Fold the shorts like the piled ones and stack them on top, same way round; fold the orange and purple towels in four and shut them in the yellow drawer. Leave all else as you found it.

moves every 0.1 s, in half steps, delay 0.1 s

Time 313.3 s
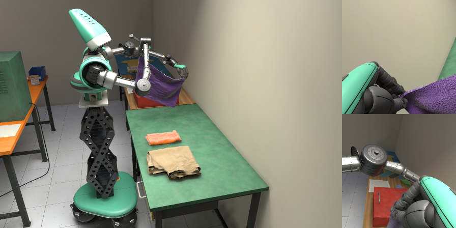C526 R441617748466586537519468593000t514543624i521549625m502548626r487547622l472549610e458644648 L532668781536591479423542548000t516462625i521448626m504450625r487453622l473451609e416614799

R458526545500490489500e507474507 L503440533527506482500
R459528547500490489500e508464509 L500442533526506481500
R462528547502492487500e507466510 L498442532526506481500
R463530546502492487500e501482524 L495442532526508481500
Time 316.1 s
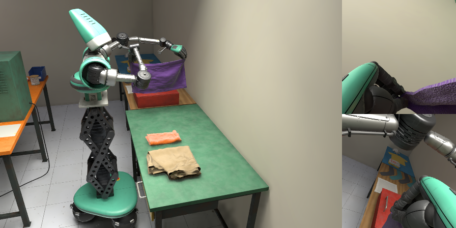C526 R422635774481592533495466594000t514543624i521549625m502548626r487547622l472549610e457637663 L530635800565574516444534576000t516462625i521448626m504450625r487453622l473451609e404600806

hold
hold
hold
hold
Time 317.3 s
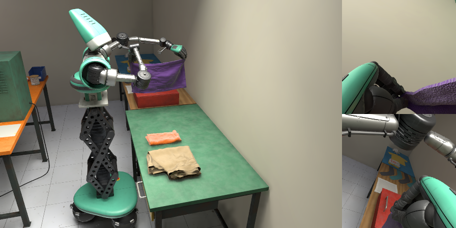C526 R422635774480592533495466594000t514543624i521549625m502548626r487547622l472549610e457637663 L530635800565574516444534576000t516462625i521448626m504450625r487453622l473451609e404600806

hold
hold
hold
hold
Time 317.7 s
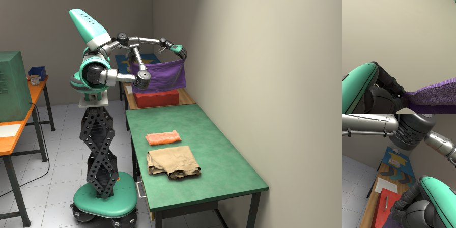C526 R422635774481592533495466594000t514543624i521549625m502548626r487547622l472549610e457637663 L530635800565574516444534576000t516462625i521448626m504450625r487453622l473451609e404600806

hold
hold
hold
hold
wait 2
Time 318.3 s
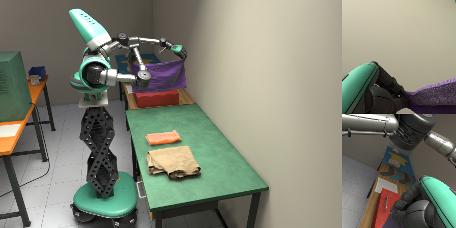C526 R422635774480592533495466594000t514543624i521549625m502548626r487547622l472549610e457637663 L530635800565574516444534576000t516462625i521448626m504450625r487453622l473451609e404600806

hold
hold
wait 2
R500504500 L499502499
R500514500e498520504 L499512499e500514500
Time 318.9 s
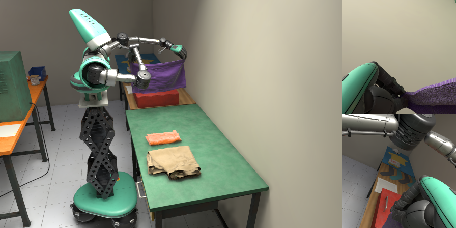C526 R422635774480592533495466594000t514543624i521549625m502548626r487547622l472549610e457637663 L530635800565574516444534576000t516462625i521448626m504450625r487453622l473451609e404600806

R500526500e498540507 L500526500e501530501
R499538499e497556508 L500542500e501548504
R500544500e498556507 L501546501e500552506
R500556500e498562504 L501556501499500501500e501556507
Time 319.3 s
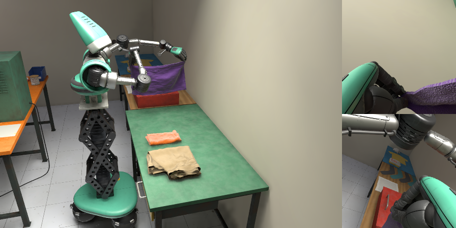C526 R422641774480592533495466594000t514543624i521549625m502548626r487547622l472549610e456647664 L530642800565574516444534576000t516462625i521448626m504450625r487453622l473451609e404609807

R500550500e500558506 L500550500e501550507
R500538500e501548507 L499540499e500544506
R499538499e503546506 L499538499e500544506
R499540499e503548506 L500540500e500544506
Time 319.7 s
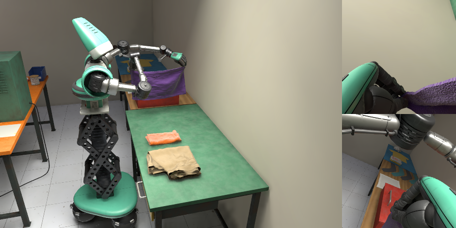C526 R422652774480592533495466594000t514543624i521549625m502548626r487547622l472549610e456659665 L530653800565575515443534575000t516462625i521448626m504450625r487453622l473451609e404619808

R500538500e504546507 L501536499e500542506
R500538500e504546507 L501538499e500542506
R500538500500498500500e504548507 L500540500e501542507
R500538500e504548507 L499540501e500542508
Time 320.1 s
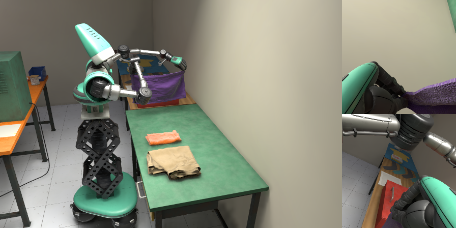C526 R422661774480592533495466594000t514543624i521549625m502548626r487547622l472549610e457670667 L531662800565575515444534575000t516462625i521448626m504450625r487453622l473451609e404629810

R500538500e505546506 L500538500e500542508
R499538499e505546506 L500536500e501542507
R499538499e507546507 L500536500e500540508
R499538499e507548510 L499538499e500542508
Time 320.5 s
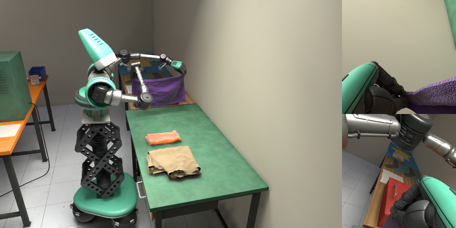C526 R422671774480592532494466594000t514543624i521549625m502548626r487547622l472549610e458680668 L531672800565574515444534575000t516462625i521448626m504450625r487453622l473451609e404638811

R497536500e508548512 L499534499e498544510
R497530500e508544514 L499528499e498542510
R499518499e505530511 L497514500e498528507
R499504499e500512506 L497500500e498512504
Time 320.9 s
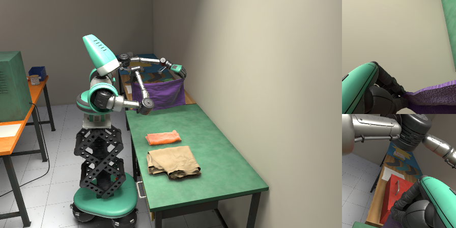C526 R422677774480592532494466594000t514543624i521549625m502548626r487547622l472549610e460689671 L531678800565575515443534575000t516462625i521448626m504450625r487453622l473451609e404646813

L497494497501500499500
hold
hold
hold
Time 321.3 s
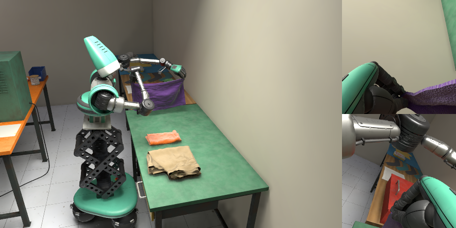C526 R422677774480592533494466594000t514543624i521549625m502548626r487547622l472549610e460689671 L530677800565574516444533576000t516462625i521448626m504450625r487453622l473451609e403646814

R501502501
hold
hold
hold
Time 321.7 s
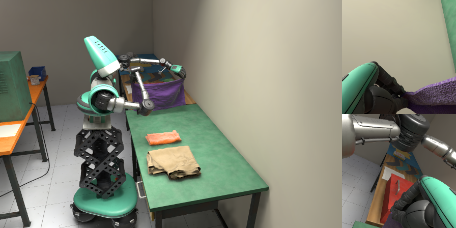C526 R422677774480592533494466594000t514543624i521549625m502548626r487547622l472549610e460689671 L530677800565574516444533576000t516462625i521448626m504450625r487453622l473451609e403646814

L500500500
hold
hold
hold
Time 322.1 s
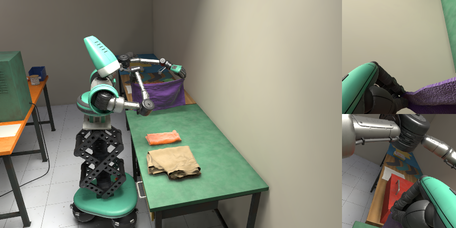C526 R422677774480592533494466594000t514543624i521549625m502548626r487547622l472549610e460689671 L530677800565574516444533576000t516462625i521448626m504450625r487453622l473451609e403646814

hold
hold
hold
hold
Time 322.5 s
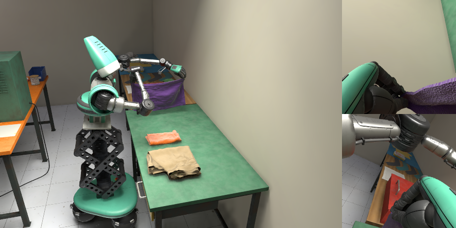C526 R422677774480592533494466594000t514543624i521549625m502548626r487547622l472549610e460689671 L530677800565574516444533576000t516462625i521448626m504450625r487453622l473451609e403646814

hold
R502504484e510492482 L502504484500500497500
R504508469e518488461 L505510470
R507514455e517500451 L508516456502502496500
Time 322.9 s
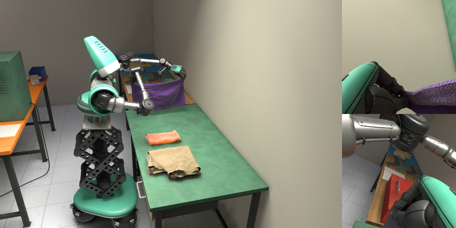C526 R422678772480593532494466594000t514543624i521549625m502548626r487547622l472549610e462688667 L531678798566574516444534575000t516462625i521448626m504450625r487453622l473451609e404646813

R509518448 L510518447502502493500
R507524446499500499500 L510526444502500493500
R507524449 L510524449502500493500
R509528451 L509526451500500494500
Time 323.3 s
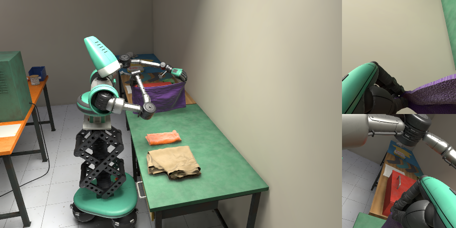C526 R424683760481593533494466594000t514543624i521549625m502548626r487547622l472549610e463692656 L533683786570570516446536576000t516462625i521448626m504450625r487453622l473451609e406645812

R510530452500500500500e489538450 L510530452500500494500
R510532455e485540451 L509532454
R508536456 L508536456
R508538456 L508538456
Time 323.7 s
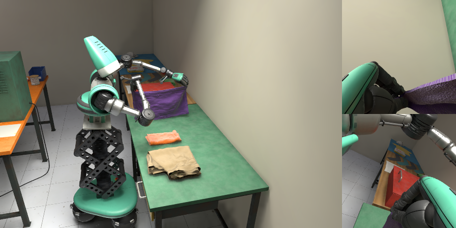C526 R426689752481592533495465594000t514543624i521549625m502548626r487547622l472549610e461700644 L535689778571568516447537576000t516462625i521448626m504450625r487453622l473451609e410645809

R508538456 L511538456
R510534455497500500500 L510536455
R510532455494500500500 L511534454
R510532455494500500500 L510532452
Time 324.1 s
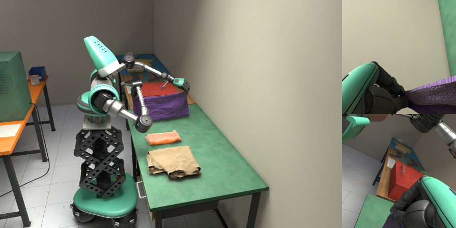C526 R429697742481593532495467594000t514543624i521549625m502548626r487547622l472549610e457704632 L537697768571568516447537576000t516462625i521448626m504450625r487453622l473451609e416645804

R510534455494498500500 L510532455
R510534455 L510534455
R511534456494500500500 L510534455
R510536458494500500500 L510534455
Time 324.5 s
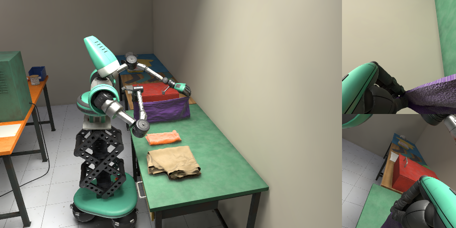C526 R431704732481594529494470595000t514543624i521549625m502548626r487547622l472549610e453705619 L540704758571568516447537576000t516462625i521448626m504450625r487453622l473451609e423645798

R510536458494500500500 L508536456
R508536456 L510538458
R508536456494500500500 L510536458
R510536458494500500500 L508536456500502500500
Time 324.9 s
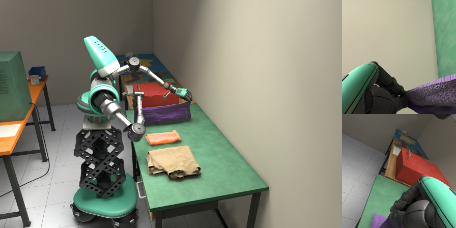C526 R433712723481595526495473596000t514543624i521549625m502548626r487547622l472549610e446705608 L542713749571569516447537576000t516462625i521448626m504450625r487453622l473451609e429649791

R510536458494500500500 L508536456499502499500
R508538459492500500500 L510538458499502499500
R508538459492500500500 L510538458499504499500
R510538458492500500500 L510536458497504500500
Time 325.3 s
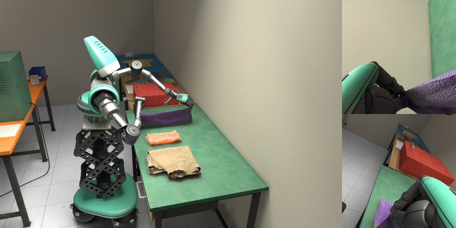C526 R435720714482596521495478597000t514543624i521549625m502548626r487547622l472549610e440702598 L544721740571568515448538577000t516462625i521448626m504450625r487453622l473451609e434656786

R510534461493500498500 L508536459496504498500
R507528469494500500500 L507528469
R504520477 L504520477
R503510489497500500500 L502508490
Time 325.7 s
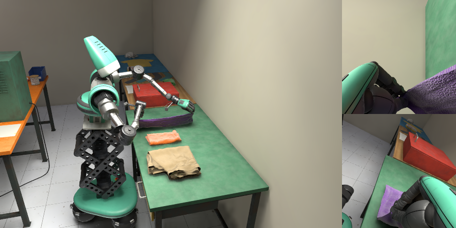C526 R437727706482597517495482598000t514543624i521549625m502548626r487547622l472549610e436699592 L546727732572568512450540577000t516462625i521448626m504450625r487453622l473451609e436663782

hold
hold
hold
hold
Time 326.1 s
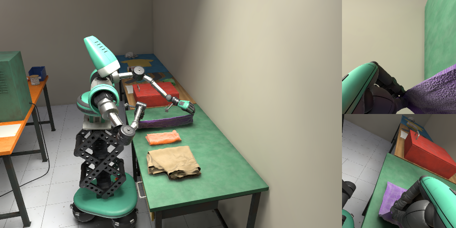C526 R438728705482597516495483598000t514543624i521549625m502548626r487547622l472549610e436698592 L546728731572568512450540577000t516462625i521448626m504450625r487453622l473451609e436663782

hold
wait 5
R497502514496500498500 L501502513499502499500
R496508528490500498500 L501508527497502500500
R494512544483500499500 L497514541497504500500
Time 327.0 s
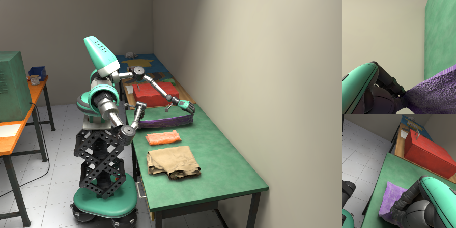C526 R437729708483598513495486599000t514543624i521549625m502548626r487547622l472549610e438701596 L546729733572568511451540577000t516462625i521448626m504450625r487453622l473451609e435666785

R493514551480500499500 L496516548496504498500
R491516552480500499500 L494518552496504498500
R490520551482500498500 L491520546496506498500
R489520546484500498500 L490520542496506498500
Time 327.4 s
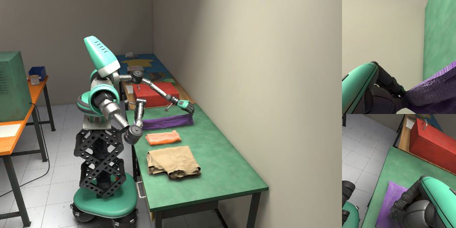C526 R436733718483598499495500600000t514543624i521549625m502548626r487547622l472549610e447708613 L545733743573568506454543578000t516462625i521448626m504450625r487453622l473451609e428680794

R489520541487500498500 L490520545496504498500
R489520541487500498500 L490520548496504498500
R489522544484500498500 L489522549496506498500
R489524549484500498500 L489522549494506497500
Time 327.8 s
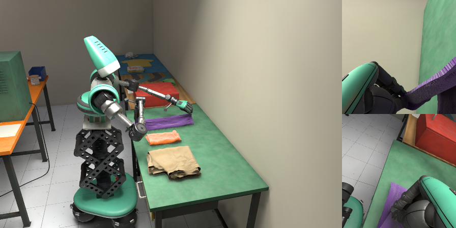C526 R433737726483598490495509599000t514543624i521549625m502548626r487547622l472549610e451711628 L543737752573568502456545578000t516462625i521448626m504450625r487453622l473451609e419700795

R489524549486500500500 L490522548494504497500
R489524549487500498500 L490522548494504497500
R489524549487500498500 L489520546496504498500
R490520542487500498500 L490518539496504498500
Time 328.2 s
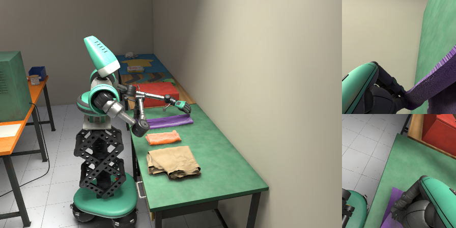C526 R431742736484596479494521598000t514543624i521549625m502548626r487547622l472549610e453712643 L540743762574567496460549578000t516462625i521448626m504450625r487453622l473451609e414707793

R493514531492500500500 L493514531
R495510518496500498500 L497510517
R497504508 L498502507
hold
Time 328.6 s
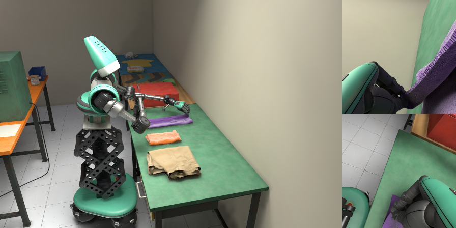C526 R430745742485595473495526596000t514543624i521549625m502548626r487547622l472549610e453712650 L539745768574566494461550577000t516462625i521448626m504450625r487453622l473451609e414709792

hold
hold
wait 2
L503498500
hold
